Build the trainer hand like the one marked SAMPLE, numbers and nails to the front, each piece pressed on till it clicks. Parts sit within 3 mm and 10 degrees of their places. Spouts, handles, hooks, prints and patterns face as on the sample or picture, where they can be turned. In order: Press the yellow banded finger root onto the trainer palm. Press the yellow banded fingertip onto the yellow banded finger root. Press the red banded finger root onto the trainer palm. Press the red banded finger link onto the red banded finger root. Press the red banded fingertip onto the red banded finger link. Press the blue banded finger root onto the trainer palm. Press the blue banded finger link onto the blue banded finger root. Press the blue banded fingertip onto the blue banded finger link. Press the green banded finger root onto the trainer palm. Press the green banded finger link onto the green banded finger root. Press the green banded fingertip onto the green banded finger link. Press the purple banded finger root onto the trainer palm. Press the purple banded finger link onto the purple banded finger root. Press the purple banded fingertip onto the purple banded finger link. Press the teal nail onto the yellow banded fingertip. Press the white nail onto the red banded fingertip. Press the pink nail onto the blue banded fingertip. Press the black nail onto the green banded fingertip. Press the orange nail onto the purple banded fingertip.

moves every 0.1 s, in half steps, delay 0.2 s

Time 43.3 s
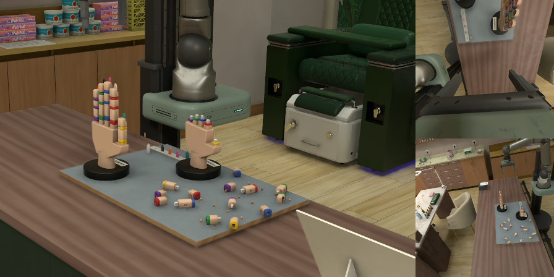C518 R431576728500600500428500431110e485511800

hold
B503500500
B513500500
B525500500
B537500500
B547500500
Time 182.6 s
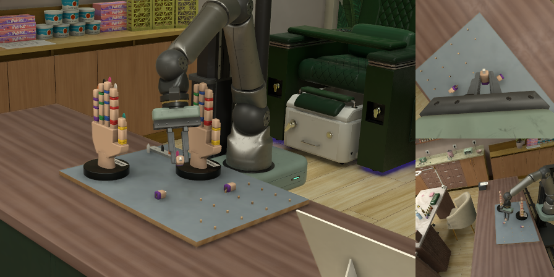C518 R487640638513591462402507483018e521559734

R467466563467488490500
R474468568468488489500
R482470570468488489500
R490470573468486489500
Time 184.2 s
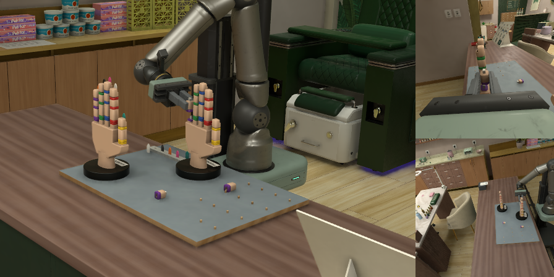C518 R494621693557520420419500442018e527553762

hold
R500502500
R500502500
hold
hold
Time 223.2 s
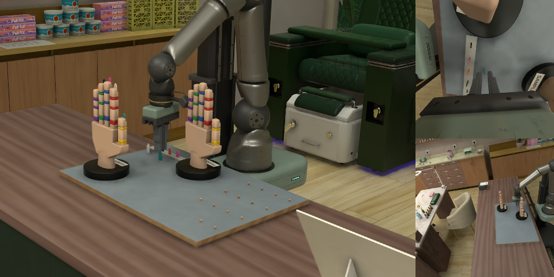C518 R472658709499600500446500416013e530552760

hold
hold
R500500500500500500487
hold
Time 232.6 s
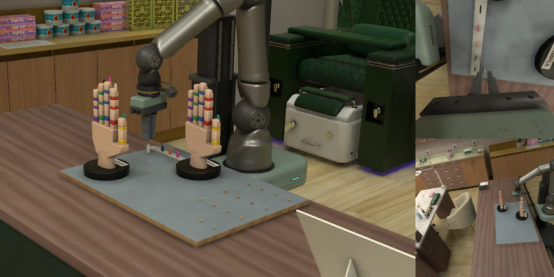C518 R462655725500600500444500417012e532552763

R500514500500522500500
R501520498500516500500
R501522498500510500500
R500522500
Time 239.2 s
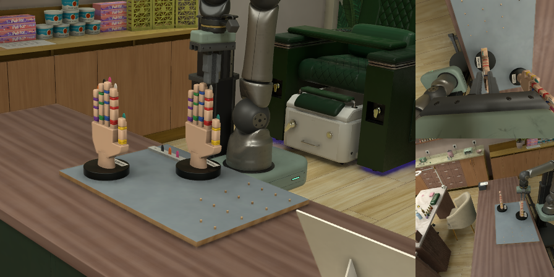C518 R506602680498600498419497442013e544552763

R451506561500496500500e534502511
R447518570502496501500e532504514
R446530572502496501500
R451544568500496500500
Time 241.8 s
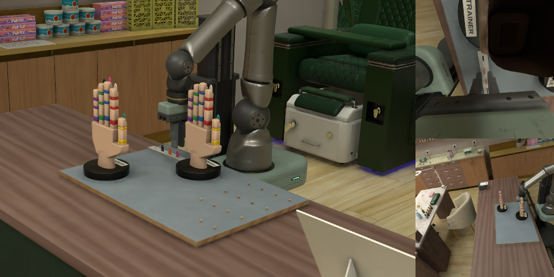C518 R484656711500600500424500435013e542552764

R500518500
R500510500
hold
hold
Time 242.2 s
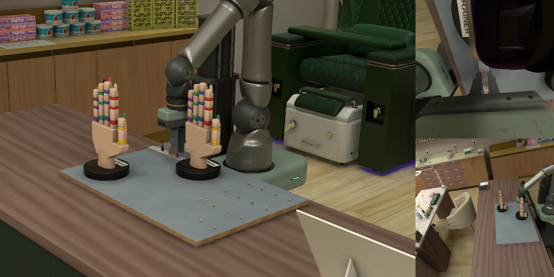C518 R484661711500600500422500437013e539552763

R500500500500500500487
hold
hold
hold
hold
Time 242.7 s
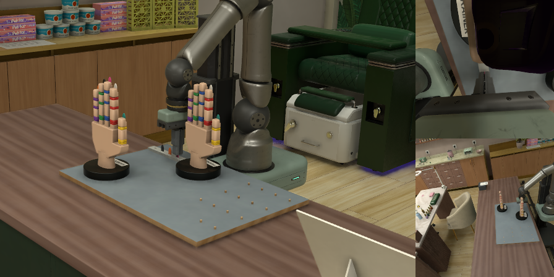C518 R484661711500600500422500437001e539552763

hold
R500478500
R500452500
R497430500
R494416501
R496404499500502500500e541504509
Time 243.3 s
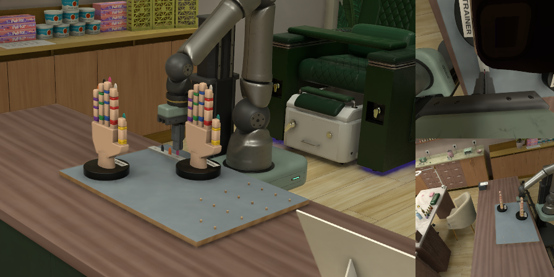C518 R484656711500600500422500437001e542552764

R497400498
R499400492
R504400485500502500500
R512402474
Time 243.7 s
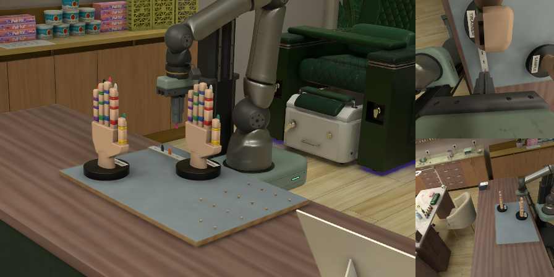C518 R483635711500600500421500438001e551553766

R520406467501502498500e499500494
R527414458e494500491
R533420450500502500500
R541428443
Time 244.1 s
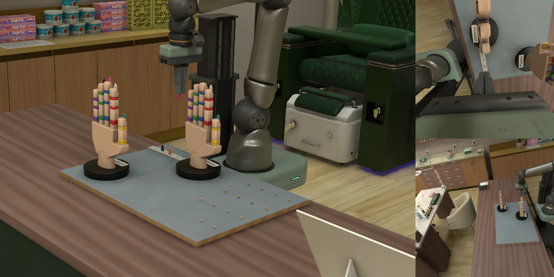C518 R486613706500600500421500439001e553553767

R547438438
R551460436498502499500
R549482439
R533504460
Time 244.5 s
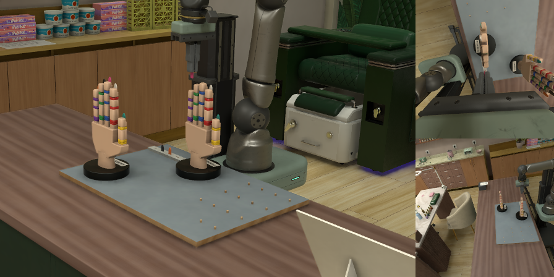C518 R495597694499600500420500440001e548552765

R514516481
R505514494
R501510498
R500506500
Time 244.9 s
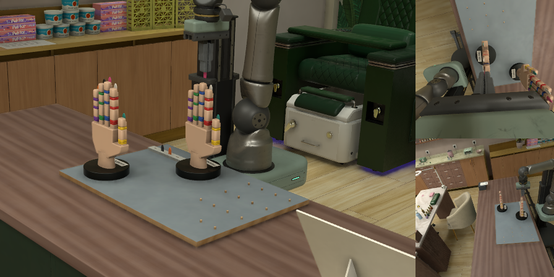C518 R502596685500600500420500440001e544552763

hold
hold
R500504500500502500500
R500508500
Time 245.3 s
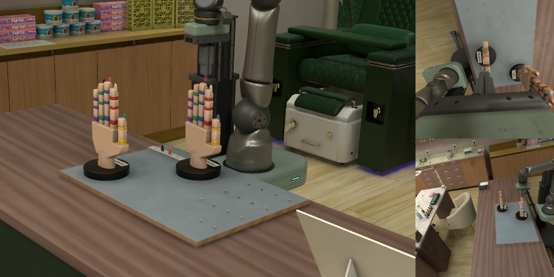C518 R502598685500600500420500440001e545552763

R500514500
R500518500
R500518500
R500518500
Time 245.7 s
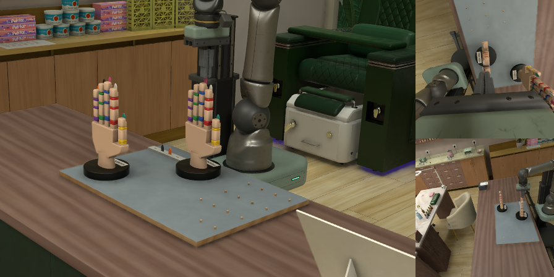C518 R502600685500600500419500441001e545552764

R500520500
R500522500
R498528499503500500500
R498532499
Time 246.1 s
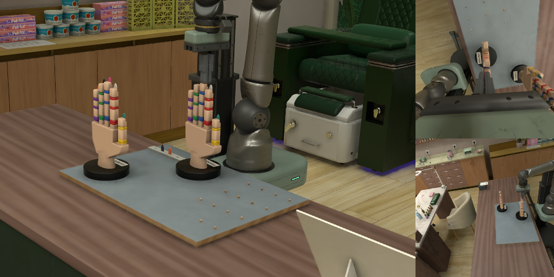C518 R502603685500600499419499441001e545552764

R498530499
hold
hold
R500514500501500498500
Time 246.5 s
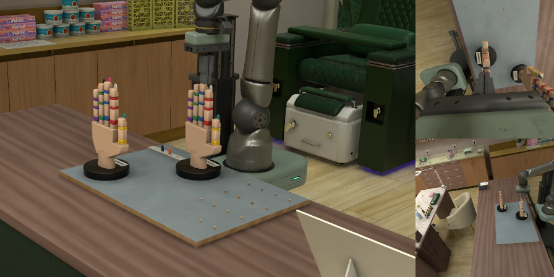C518 R502603685499600500419499441001e545552764

R498504499500500500510e507500498
R500502500500500500506
R500500500
R498496499
R500488500500500500508
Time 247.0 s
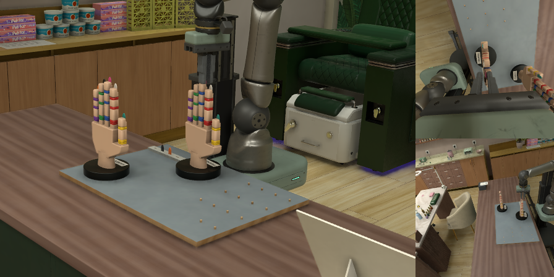C518 R502603685499600500419499441007e546552764

R500480500
R500478500
R499488502
R500496500
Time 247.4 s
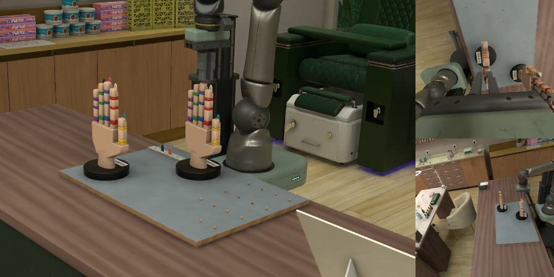C518 R502600685499600500419499441013e546552764

hold
hold
hold
hold
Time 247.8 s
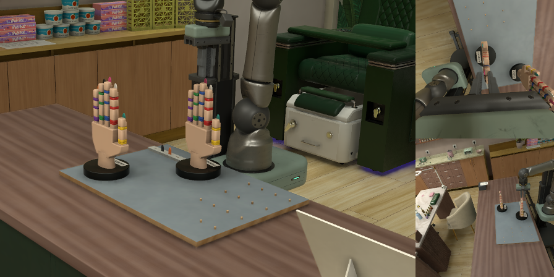C518 R502599685499600500419499441013e545552763

R494496511
R489494524
R476514542500498500500
R463536555500496500500
R454548563501496498500e530504510
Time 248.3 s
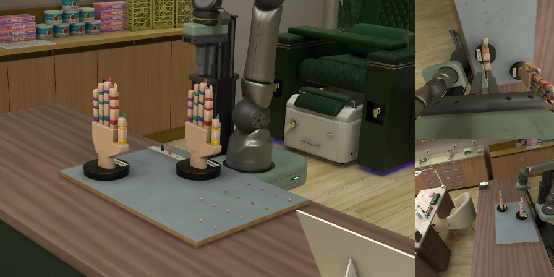C518 R500598688499600500419499441013e547552764

R453554562501496498500
R451558561500496500500
R454560561502496501500
R455564556502496501500
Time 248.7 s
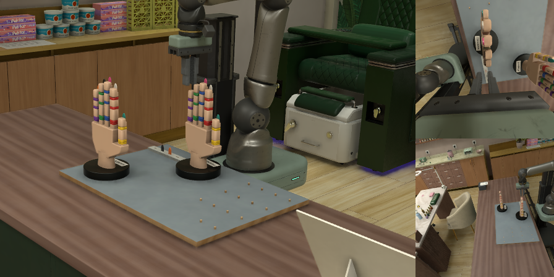C518 R490610702500600500421500438013e553553767

R456568552500496500500
R461572548500496500500
R463576545500496500500
R468580539502496501500e478498489
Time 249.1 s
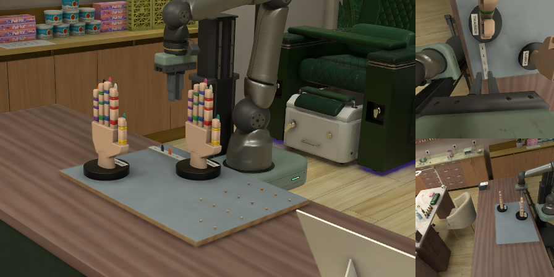C518 R480625714500600500423500436013e552553768

R474584531502496501500e474498485
R481584521500496500500
R488580513500496500500
R495562506
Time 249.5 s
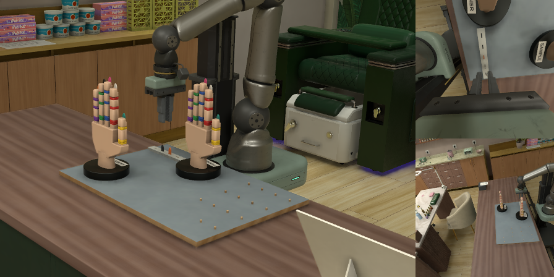C518 R474643722500600500425500433013e547552766

R498538503
R499518502
R500508500
hold
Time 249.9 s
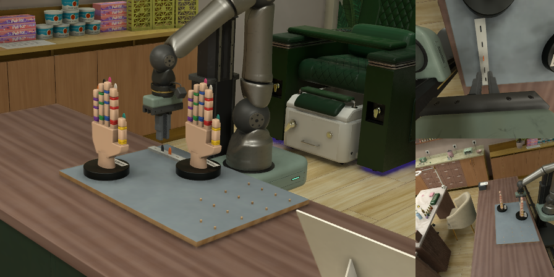C518 R473655724500600501426501432013e540552764

hold
hold
R512486487
R525478474
R539484459500498500500
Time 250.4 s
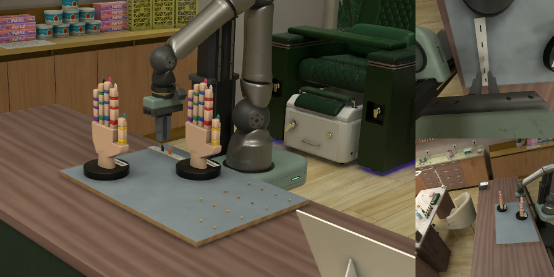C518 R473655724500600501426500432013e540552764

R545496451
R539508459
R526518472
R512516487497500500500
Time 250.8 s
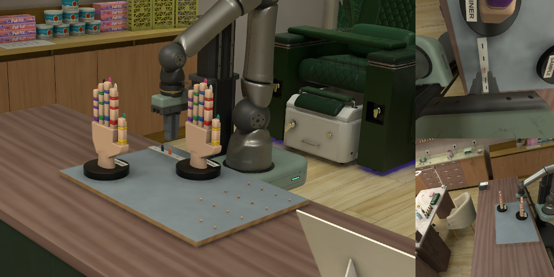C518 R480652715500600501427500432013e543552765

hold
R500502500
hold
hold
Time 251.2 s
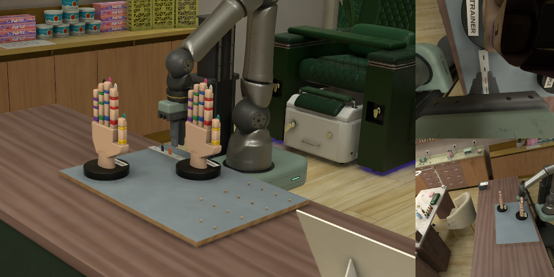C518 R484655712500600500427499432013e543552765

hold
B496500500
B484500500
B469500500
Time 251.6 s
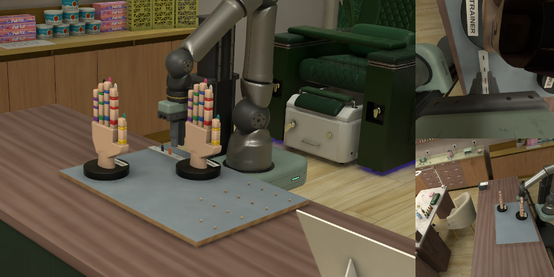C518 R484655711500600500427499432013e543552765

B456500500
B448500501
B447500501
B451500500
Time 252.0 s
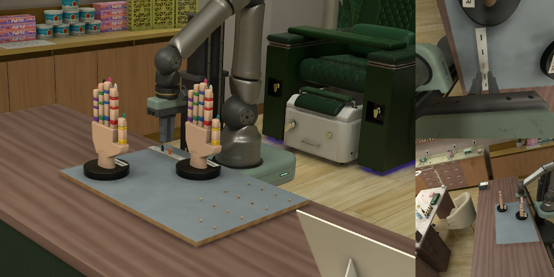C518 R473655722500600500427499432013e534552773

B461500500
B474501500
hold
hold
